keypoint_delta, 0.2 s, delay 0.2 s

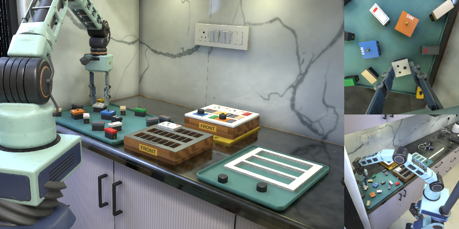R -279 367 1436, 0 100 0, -96 0 27, 43. Base. Camera 421, 1 28 96, 100 -3 0

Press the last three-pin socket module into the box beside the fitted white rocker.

R529439472487500494512500506
